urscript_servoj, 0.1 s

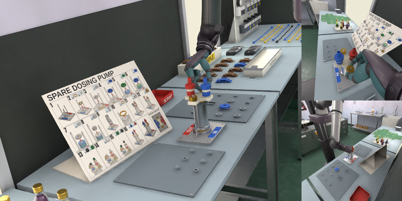R joints 6 83 -28 78 -98 -74 61, 489 -44 967, -36 30 -88, 63 77 1, 13, tips 17 25 124, 15 64 125, 7 44 64, -10 41 57, -22 41 51. Torso joints 975. Base. Camera -12 1119 1369, 50 -80 -32, -86 -49 -13
servoj([0.1006, 1.4449, -0.4804, 1.3594, -1.7025, -1.2990, 1.0696])
rq_move(219)
set_thumb([0.017, 0.025, 0.124])
set_index([0.015, 0.064, 0.125])
set_middle([0.007, 0.044, 0.064])
set_ring([-0.010, 0.041, 0.057])
set_little([-0.022, 0.041, 0.051])
set_torso([0.975])
set_base([0.000, 0.000, 0.0000])

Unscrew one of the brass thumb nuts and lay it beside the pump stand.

servoj([0.1494, 1.3749, -0.4106, 1.5840, -1.4297, -1.1473, 1.0589])
rq_move(208)
set_thumb([0.017, 0.021, 0.125])
set_index([0.016, 0.065, 0.125])
set_middle([0.007, 0.043, 0.064])
set_little([-0.022, 0.040, 0.052])
set_base([0.000, 0.000, -0.0001])
